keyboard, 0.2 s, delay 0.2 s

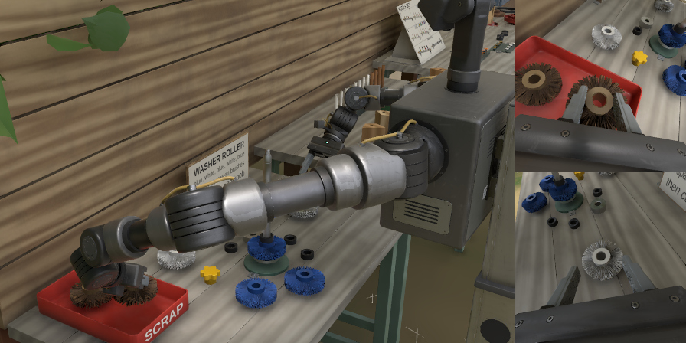R 171 806 1790, -48 64 -59, -78 0 63, 66. L -274 807 1223, 19 64 74, 97 0 -25, 41. Camera 914, 0 41 91, 100 0 0

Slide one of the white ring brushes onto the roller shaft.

L> f12 w1 x39
